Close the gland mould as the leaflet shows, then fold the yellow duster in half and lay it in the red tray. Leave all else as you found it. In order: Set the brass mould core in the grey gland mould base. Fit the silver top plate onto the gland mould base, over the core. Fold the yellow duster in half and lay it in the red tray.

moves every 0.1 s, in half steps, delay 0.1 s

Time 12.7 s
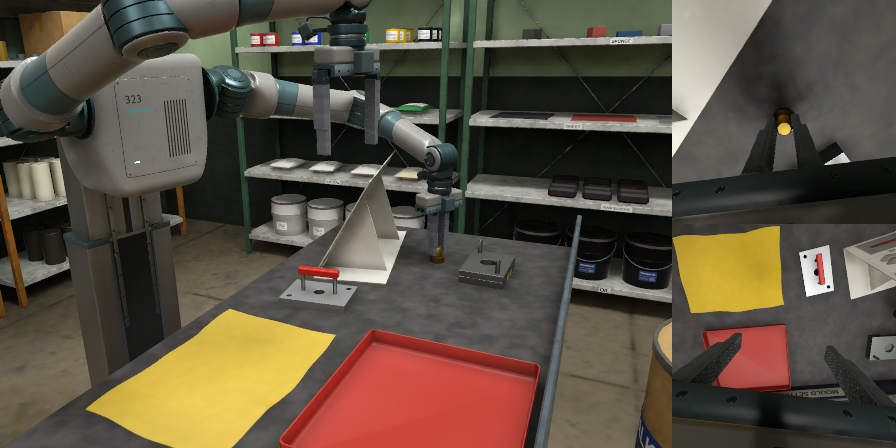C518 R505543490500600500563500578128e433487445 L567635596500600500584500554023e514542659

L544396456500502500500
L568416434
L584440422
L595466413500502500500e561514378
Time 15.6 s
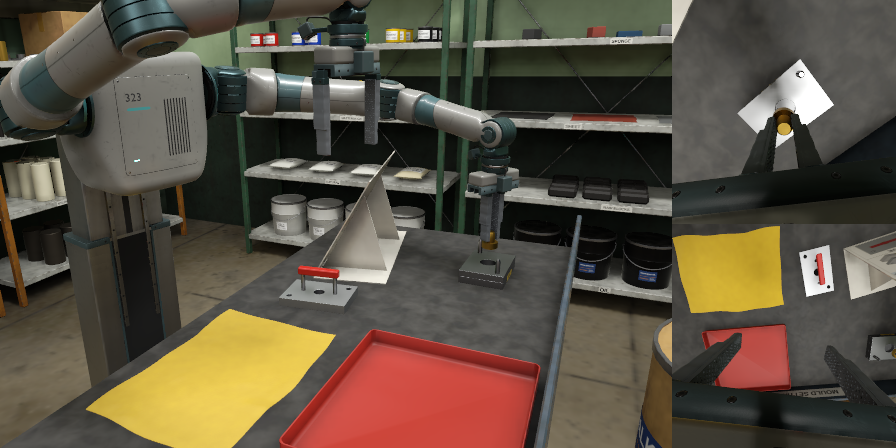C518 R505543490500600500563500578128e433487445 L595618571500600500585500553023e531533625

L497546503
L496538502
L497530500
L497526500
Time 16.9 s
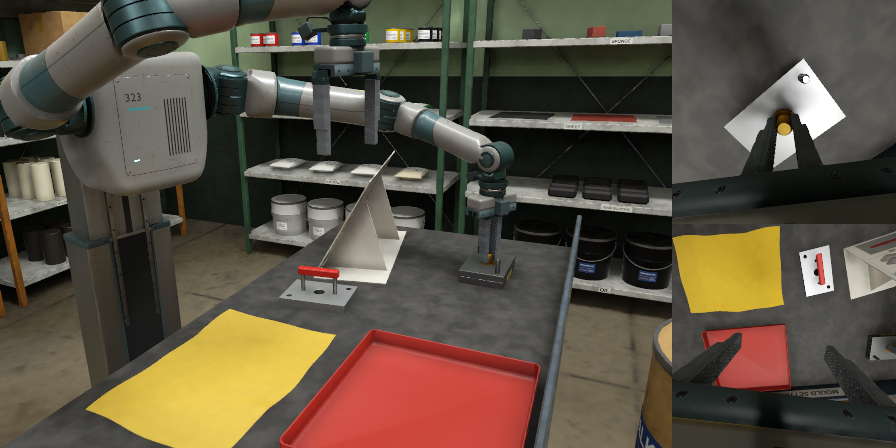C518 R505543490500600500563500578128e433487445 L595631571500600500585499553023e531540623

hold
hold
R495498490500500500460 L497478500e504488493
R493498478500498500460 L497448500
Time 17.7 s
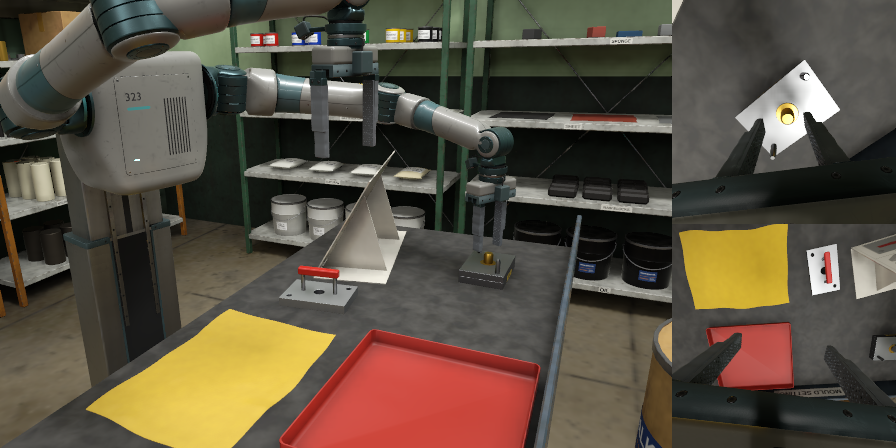C518 R504543483500600500560500580120e431487441 L593621570501600500584499555060e531535625

R484498415498490499460 L407470430500482500500e499484507
R484498415498490499472 L397484423499480502500
R486498413498490499500 L393492422499478502500
R484498415500490500500 L393498422499478502500
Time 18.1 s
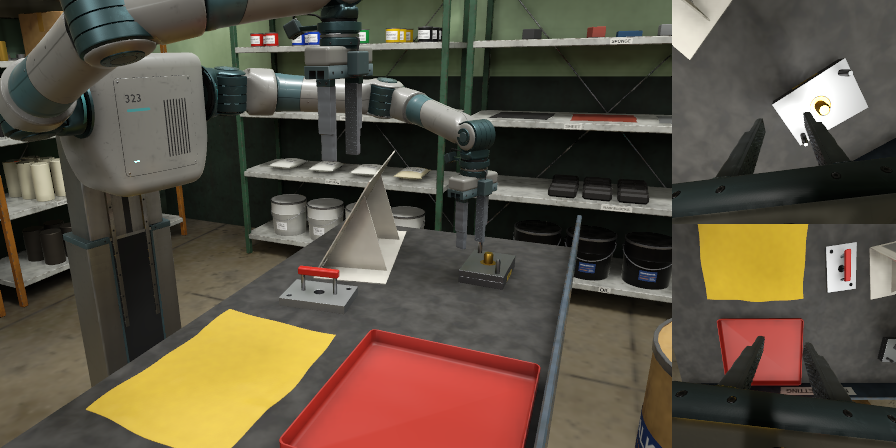C518 R501543469500600500555500583060e425489434 L578616559501600500577499563060e530531628

R483498413500490500500 L392500419499478502500
R483500413500490500500 L392502419499480502500
R483498413500490500500 L392502419500480503500e510508458
R486498413498490499500 L390502422500480503500e512504450
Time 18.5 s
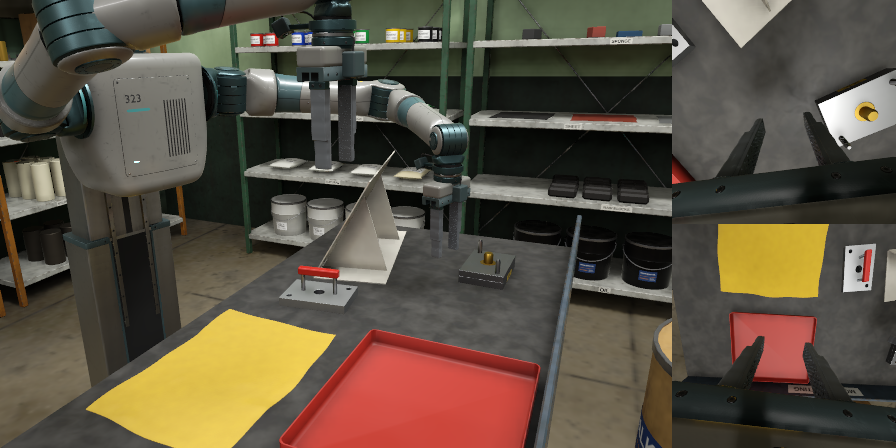C518 R499543454500600500550500587060e420491428 L560616545501600500569500573060e531533626

R484498415498490499500 L389502430499478502500e511504451
R484498415498490499500 L384500436499478502500
R483498413500490500500 L380498446499478502500
R483498413500490500500 L375498457500480500500
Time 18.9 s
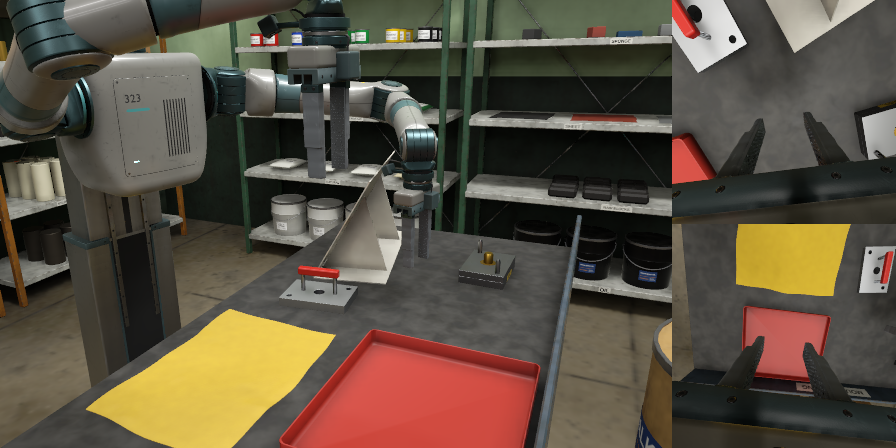C518 R497543439500600500545500589060e415493423 L541617534500600500559500581060e532533618

R484498415500490500500 L372496470500480500500
R484498415498490499500 L368496483500480500500
R484498415498490499500 L368494496500478503500e502512473
R484498417498490499500 L369494510500478503500e501512477
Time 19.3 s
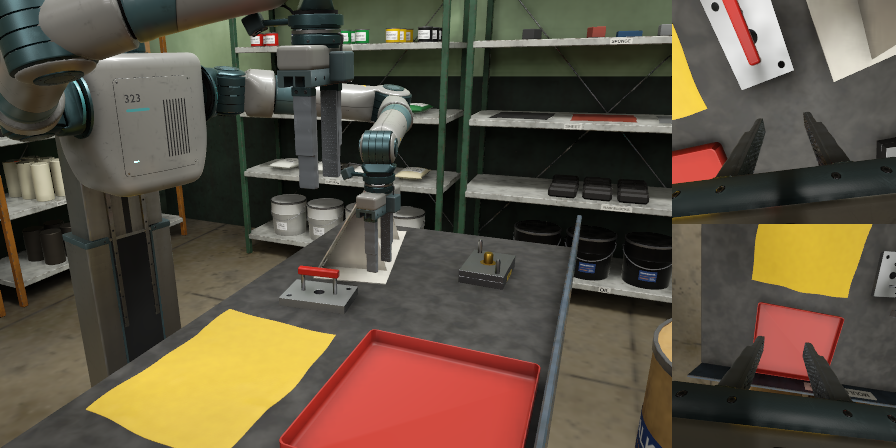C518 R494543424500600501539499592060e411494420 L519617529501600500548500588060e533535612

R485498426500492500500 L370492522500478503500e502510483
R488500441499492502500 L370492533499480502500e499514486
R490498457 L383492536500482500500e500514484
R492498469497496500500 L403494535502484501500
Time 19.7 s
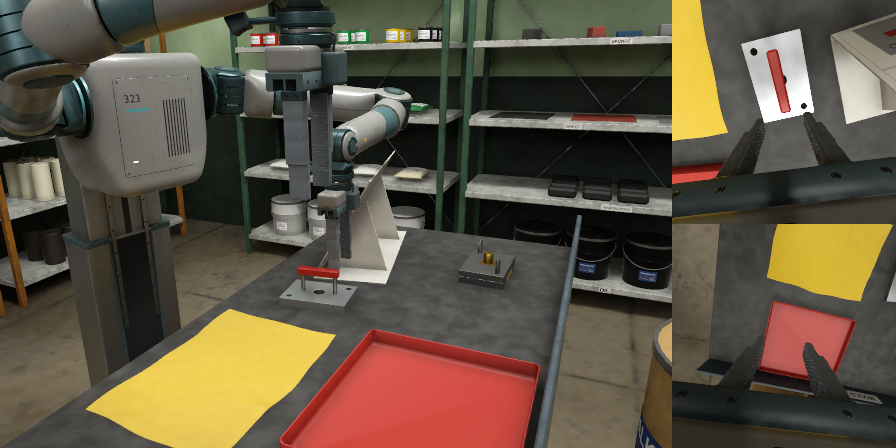C518 R492543412500600501534499594060e409495418 L497616533501600499537500593060e533537609

R496498480498498499500 L432496526500488503500
R496498489 L463498515
hold
L495498503
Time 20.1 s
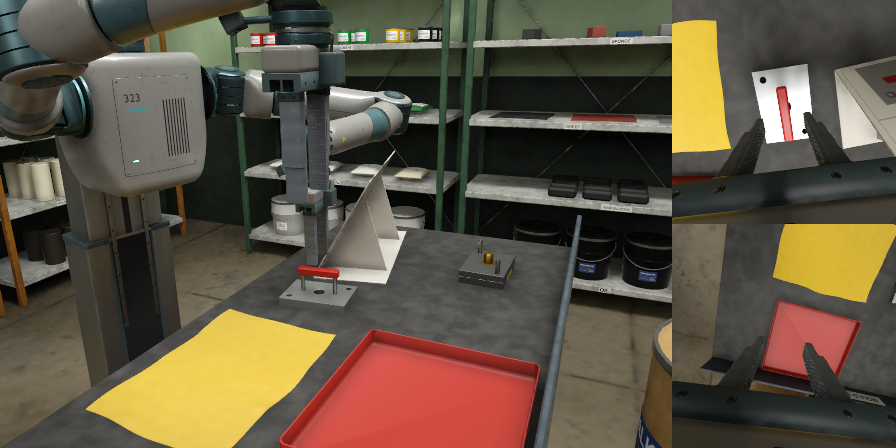C518 R491543408500600500533500594060e409495418 L487615537500600499531500595060e533540608

hold
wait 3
R495496503 L497500500
hold
hold
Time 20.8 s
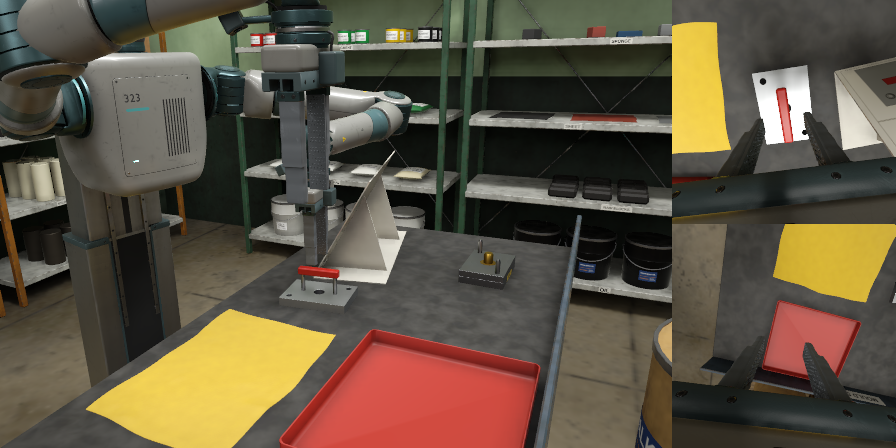C518 R491543408500600500533500594060e408495418 L486615537500600500531501595060e533540608

hold
hold
L500526503501500498482
L500552503
L500570503
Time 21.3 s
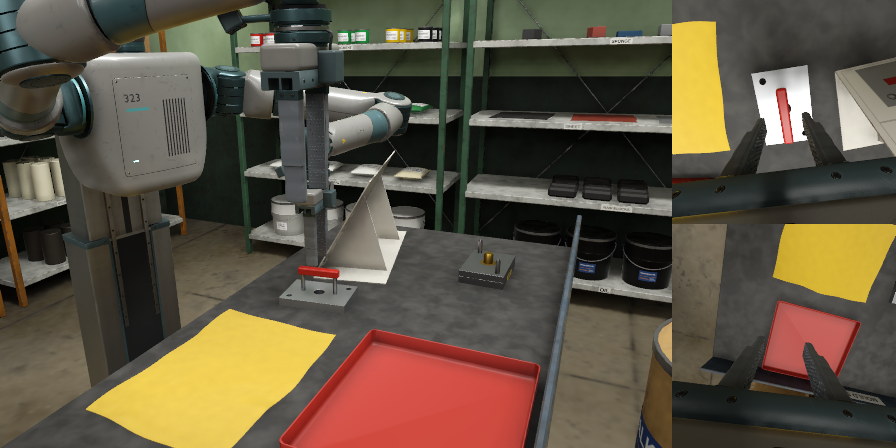C518 R491543409500600500533500594060e408495418 L486617538500600500531500595042e533540608

L500564503
L499542502
hold
hold
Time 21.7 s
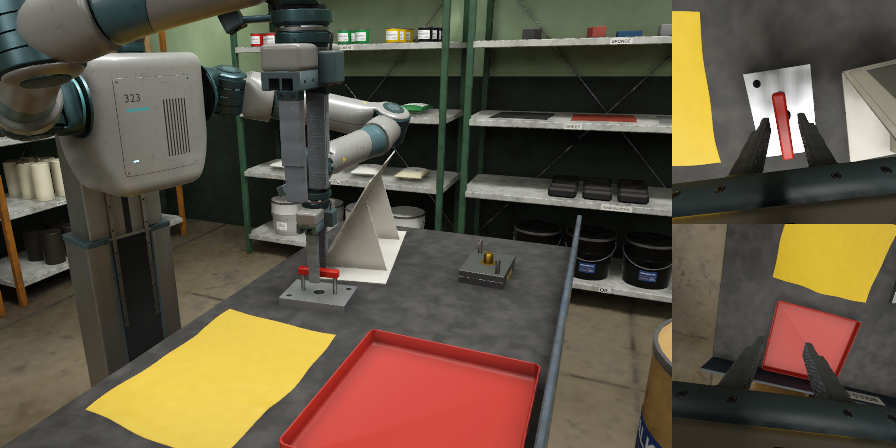C518 R491543409500600500533500594060e408495418 L487628538500600500531500595042e532547608

L497500500500500500460
L499498502500500500460
L499498502500500500460
L499498502501500498483
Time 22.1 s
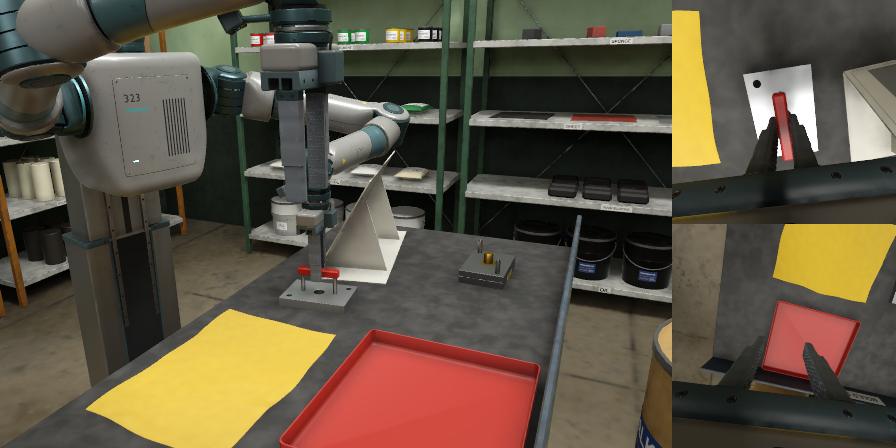C518 R491543409500600500533500594060e408495418 L487628538500600500531500595017e531547608

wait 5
L500462500500492500500e505474494
L504424498500484500500
L522388490498472499500
L541378483498466499500
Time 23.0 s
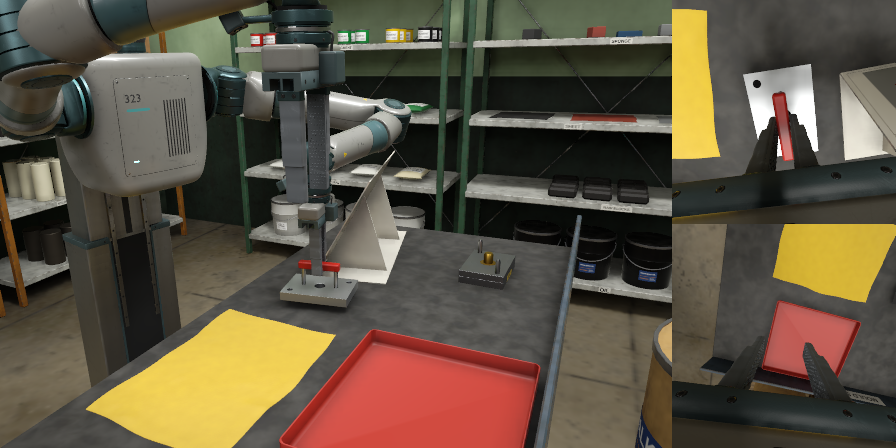C518 R491543409500600500533500594060e408495418 L487622538500600501525499597018e532545608

L572390475498460499500
L597416468498458499500
L618448465498456496500
R497500500 L627474470498456496500e501478511
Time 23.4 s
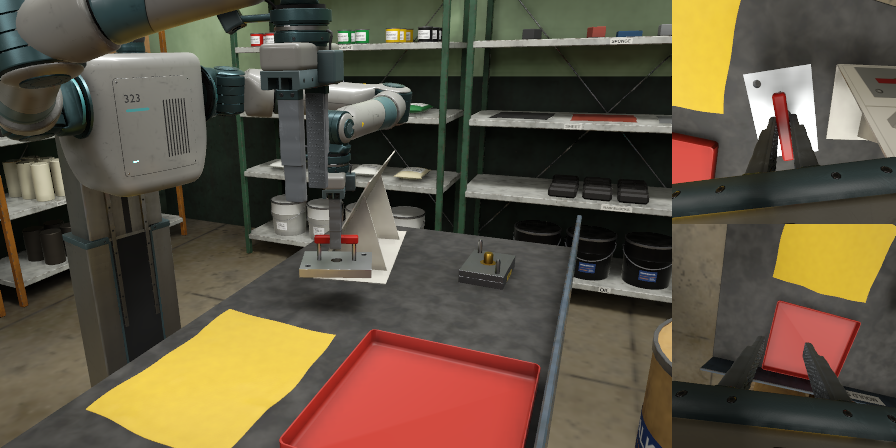C518 R491543409500600500533500594060e408495418 L500605533499600501502499600018e534534610

L632486485498456496500e499484520
L632490504498456499500e496488529
L629490528498456499500e493492542
L625490545498458499500e491494550
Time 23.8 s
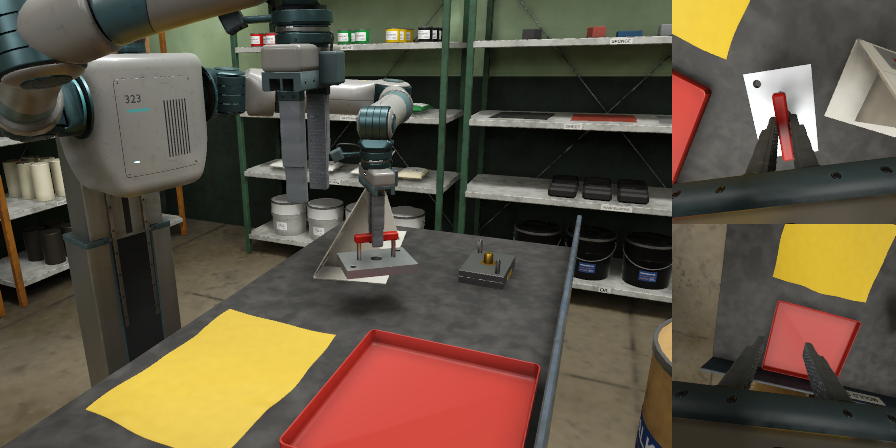C518 R491543408500600500533500594060e408495418 L523604531500600500476500597018e533531614

L619490564500458497500e488494556
L614490573500458497500e487496555
L608490583500456497500e485492556
L601490588501456498500e484494555
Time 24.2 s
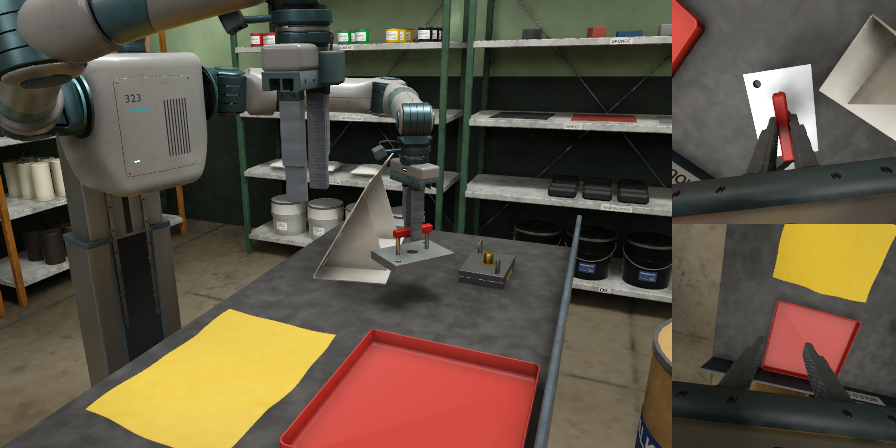C518 R491543409500600500533500594060e408495418 L544604541500600500452500588018e531530624

L597490593501456498500e485494548
L596488594501456498500e483496546
L597490595500458497500e487498536
L596490594498458499500e488494532
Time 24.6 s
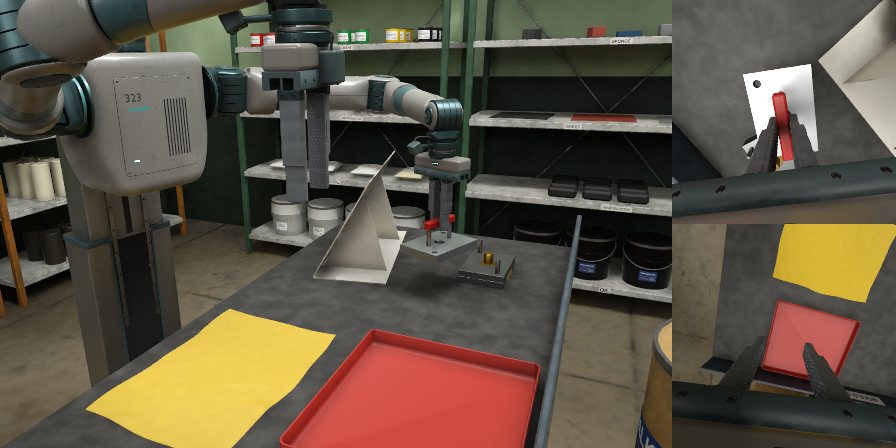C518 R491543409500600500533500594060e408495417 L562604556500600500431500572018e529529634

L595488591498458499500
L590488589501458498500
L573488574501466498500
L553490554501476498500
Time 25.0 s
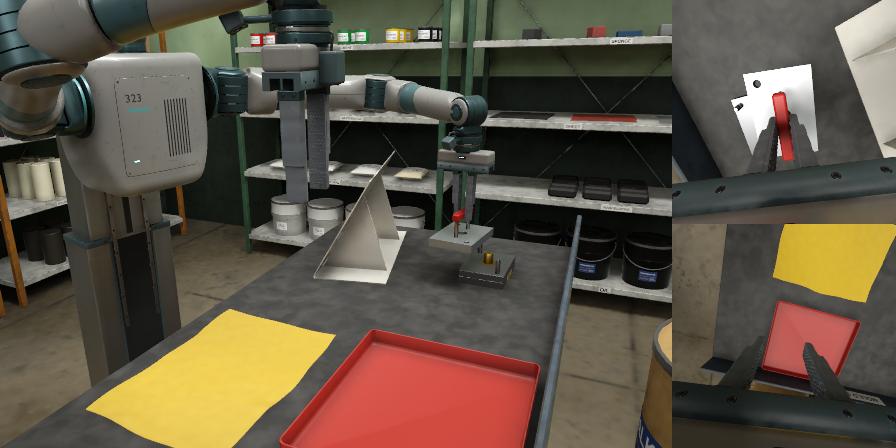C518 R491543409500600500533500594060e408495417 L579603572500600500415500553018e526529640

L529490531501486498500
hold
hold
hold
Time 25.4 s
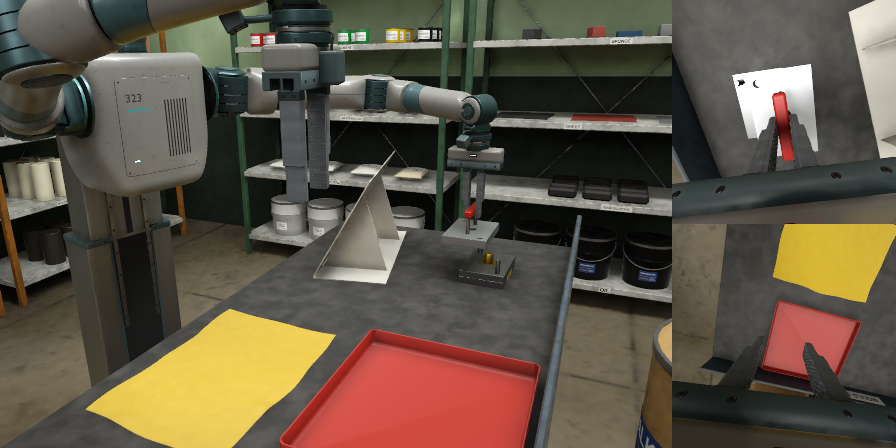C518 R491543409500600500533500594060e408495417 L585603577500600500411500545018e526529640

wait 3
L496488499
hold
hold
L517492486
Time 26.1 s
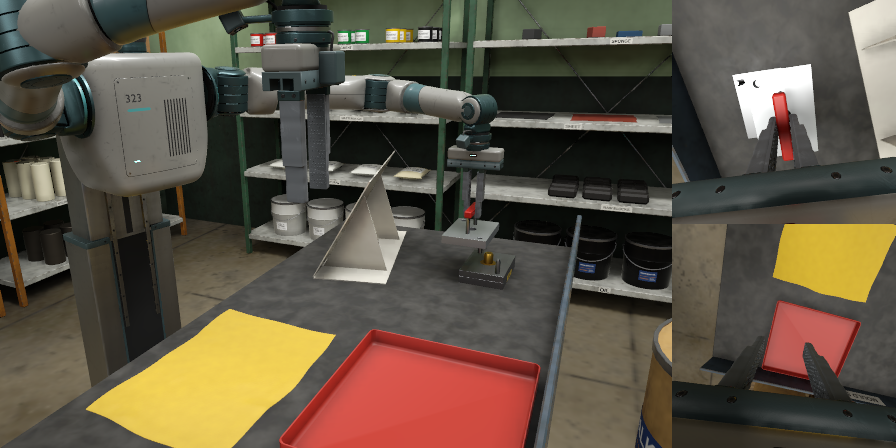C518 R491543409500600500533500594060e408495417 L585603577500600500411500545018e526529640

L541496475
L554504465
L550512467
L533522478e516514445
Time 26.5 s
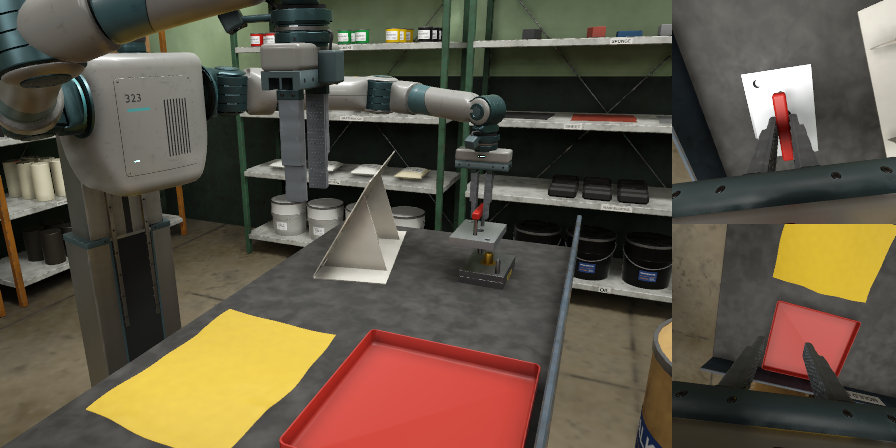C518 R491543409500600500533500594060e408495417 L590604574500600500411500545018e529530633

L515528489e509512465
L503536497e504518477
L497542500e503522481
L497544500e504520480
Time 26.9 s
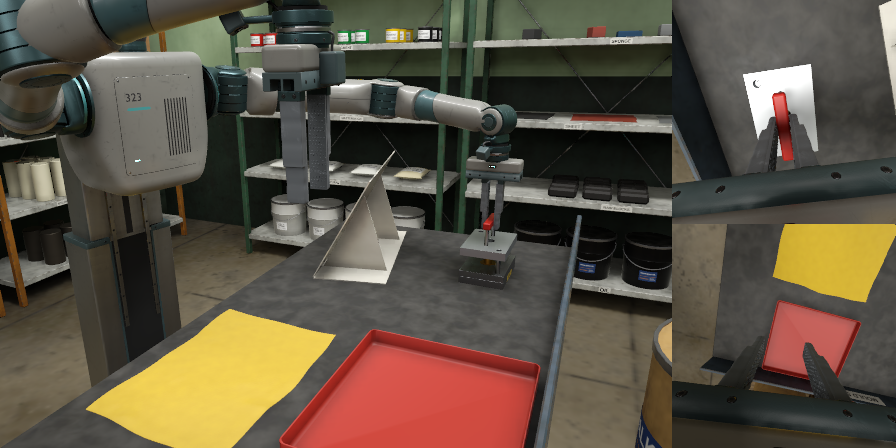C518 R491543409500600500533500594060e408495417 L595610571500600500411500545018e530532627

L496542499
L496526499
hold
hold
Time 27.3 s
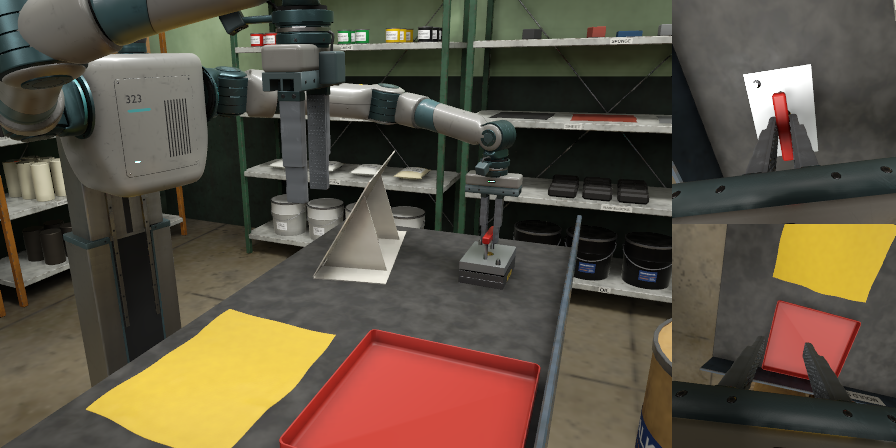C518 R491543409500600500533500594060e408495418 L595619571500600500411500545018e530535626

hold
hold
L496496499498500499526
hold
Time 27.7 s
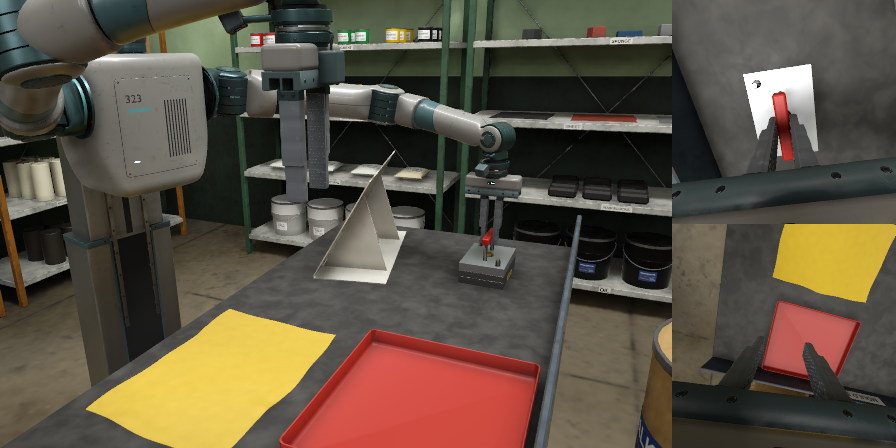C518 R491543409500600500533500594060e408495417 L595619571500600500411500545018e530535626

hold
hold
R497500500500500500490 L499496502500500500506
R495506506 L499470502
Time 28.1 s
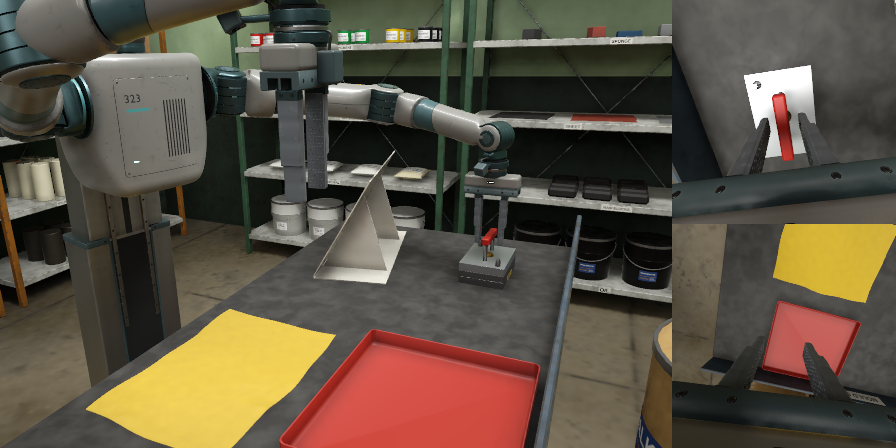C518 R491543409500600500533500594060e408495418 L595619571501600500411501546044e530536626

R491512511 L494440498500502500500
R486520517 L478426486500508500500
R484526521500502500500 L453434472502514501500
R483534525 L426452451502522501500
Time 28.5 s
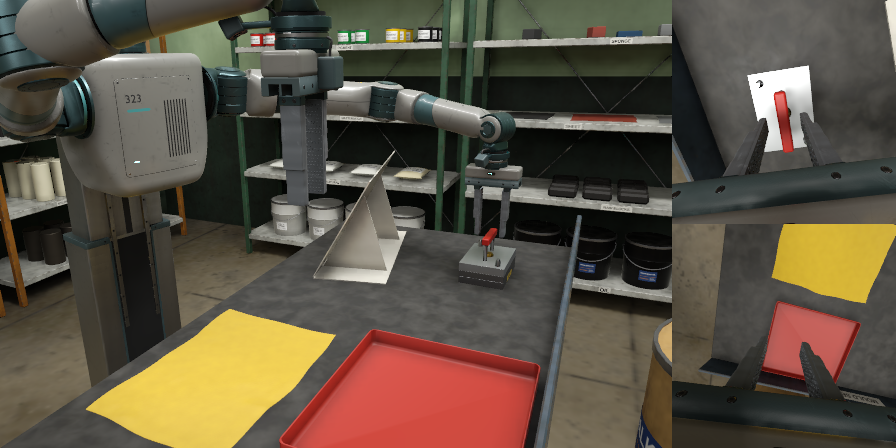C518 R491545410500600500533500594050e407496417 L594612570501600499412501547050e530533628

R483540528 L405470433500526500500e500488503
R482544530501502498500 L391484421500530500500e500490500
R482544532501504498500 L385492418500530500500
R480544533 L383496419500530500500
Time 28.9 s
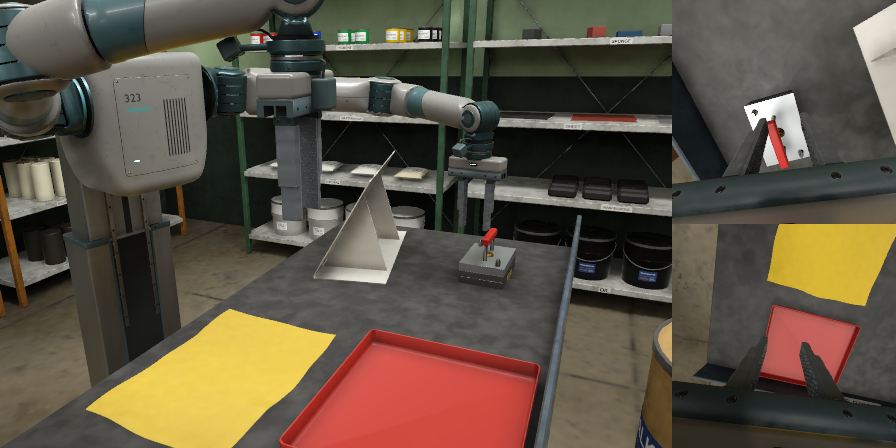C518 R488551415500600500534500594050e404499414 L580606560501600500419501559050e530530630

R481542534e492518491 L383498419500530503500
R481544534500502500500 L384500417500530503500
R481542534 L384502417500532503500
R480544533502502501500 L385502418499532502500
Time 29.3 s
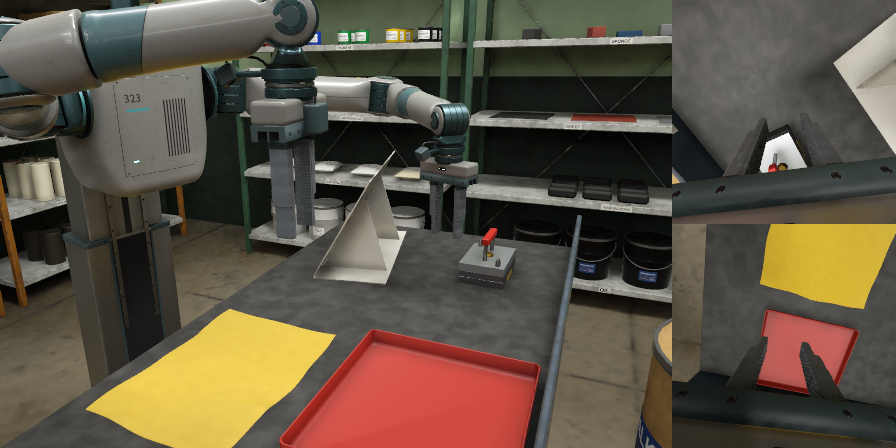C518 R486559420501600500536500593050e401503412 L560606547501600500431501572050e531530627

R480544533502502501500 L385500418499532502500e514504438
R481544534 L384500420500530500500
R482544532500504500500 L384500420500530500500
R482544532 L381500423500530500500
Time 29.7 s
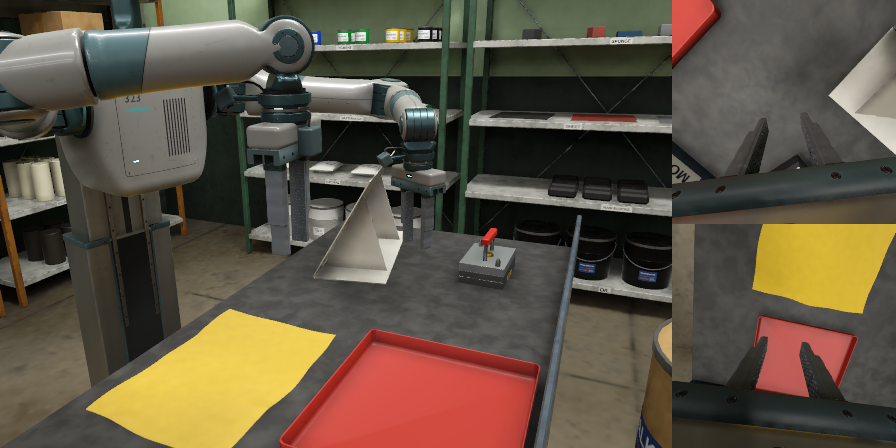C518 R483567426500600500537500593050e399507410 L541606533501600500446501584050e533531618

R482544532 L382500426500530503500
R481544534501502498500 L379500429500530503500
R481542534 L378500430499530502500e503510405
R481544534 L376500432500530500500e502504401
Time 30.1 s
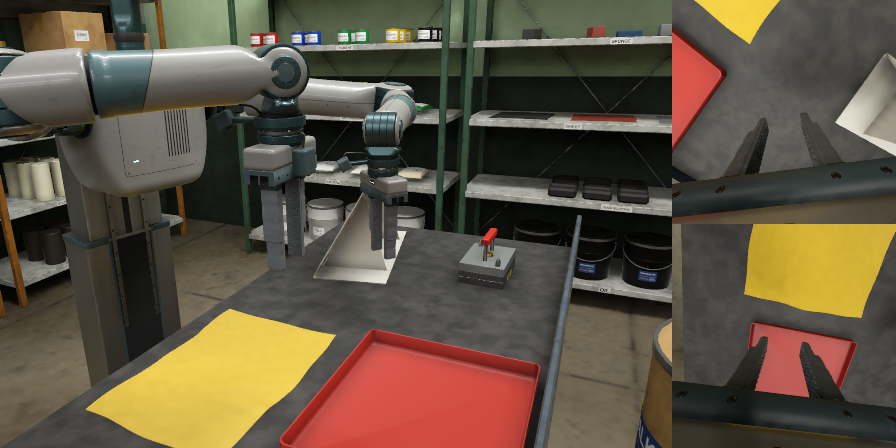C518 R481575432500600500538500592050e398511409 L521607520501600500462500592050e534533604

R481544534500502500500 L375498436500530500500
R482544532 L374498438500532500500
R482544532500504500500 L373498442500532500500
R483544535 L370500445499530502500
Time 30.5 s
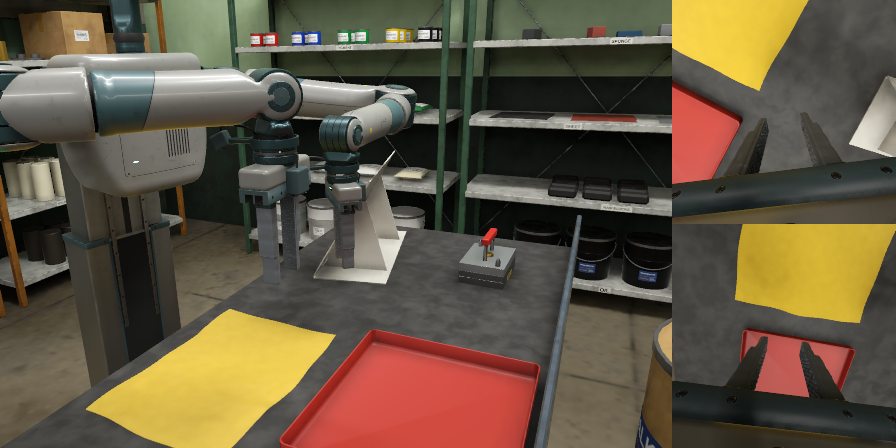C518 R478583437500600500540500592050e398515408 L500607509501600500479500598050e534534587

R483542535 L370498448500530503500
R483544535500502500500 L370498451500530503500
R483544535e506520502 L370498451500532500500e459506377
R483544535500504500500 L369498452500530500500e453502377
